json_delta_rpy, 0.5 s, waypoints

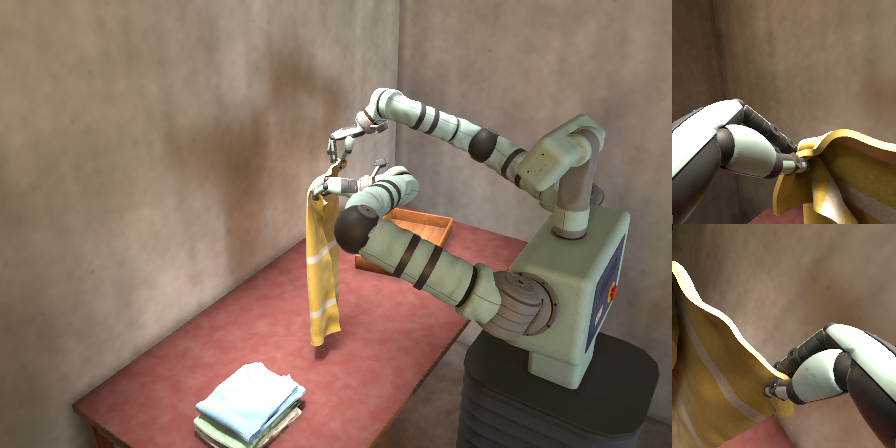R 635 -71 498, 5 29 -96, 88 44 18, 0, tips 13 32 106, 19 42 105, 4 42 106. L 571 107 499, 83 0 -56, -34 -80 -50, 0, tips 17 -29 106, 18 -43 106, 3 -37 103. Base. Camera -215 1124 1151, 51 -70 -50, -82 -57 -2

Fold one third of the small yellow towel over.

{"right": {"position": {"x": -2.8, "y": -1.7, "z": 2.1}, "rotation": {"roll": -1.1, "pitch": -0.7, "yaw": -2.0}, "thumb": {"thumb_x": 1.6, "thumb_y": 22.3, "thumb_z": -8.7}, "index": {"index_x": -3.4, "index_y": -14.4, "index_z": -6.8}, "middle": {"middle_x": 0.2, "middle_y": -6.9, "middle_z": -3.6}}, "left": {"position": {"x": 1.5, "y": 1.3, "z": 1.2}, "rotation": {"roll": -2.2, "pitch": -3.0, "yaw": -13.1}, "thumb": {"thumb_x": -1.3, "thumb_y": -26.5, "thumb_z": -10.3}, "index": {"index_x": -2.6, "index_y": 16.1, "index_z": -7.0}, "middle": {"middle_x": 0.8, "middle_y": 2.8, "middle_z": -1.3}}}
